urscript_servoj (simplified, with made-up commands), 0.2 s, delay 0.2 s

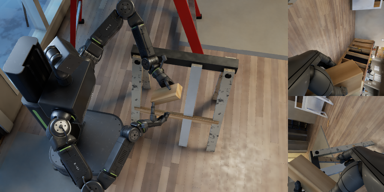R joints 62 47 -66 127 -140 37 -11, 493 18 820, 17 97 15, 73 -2 -68, 81, tips 13 -11 103, 17 89 104, 4 89 106, -11 90 102, -23 87 86. L joints -43 130 27 126 128 27 124, 533 106 857, 39 -85 36, -66 2 75, 32, tips 13 -16 104, 17 -60 105, 4 -60 105, -11 -61 102, -24 -73 92. Torso joints 428. Camera 613 -661 2098, -14 49 -86, 98 21 -4
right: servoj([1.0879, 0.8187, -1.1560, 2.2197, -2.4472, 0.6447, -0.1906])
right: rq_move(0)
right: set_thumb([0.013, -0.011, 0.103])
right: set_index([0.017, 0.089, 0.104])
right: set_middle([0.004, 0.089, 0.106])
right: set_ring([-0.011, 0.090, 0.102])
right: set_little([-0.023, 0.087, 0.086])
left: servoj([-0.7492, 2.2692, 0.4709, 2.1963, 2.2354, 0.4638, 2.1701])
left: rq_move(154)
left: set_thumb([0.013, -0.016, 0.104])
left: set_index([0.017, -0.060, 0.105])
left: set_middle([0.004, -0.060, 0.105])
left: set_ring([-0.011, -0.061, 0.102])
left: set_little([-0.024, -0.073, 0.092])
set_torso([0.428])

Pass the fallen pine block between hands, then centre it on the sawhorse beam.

right: servoj([1.0940, 0.9822, -1.1720, 2.2524, -2.3354, 0.5246, -0.2675])
right: set_middle([0.004, 0.090, 0.106])
left: servoj([-0.7114, 2.0257, 0.6908, 2.0532, 2.1005, -0.2868, 2.2148])
left: rq_move(200)
left: set_thumb([0.015, -0.051, 0.091])
left: set_index([0.017, -0.041, 0.099])
left: set_middle([0.003, -0.049, 0.102])
left: set_ring([-0.010, -0.055, 0.101])
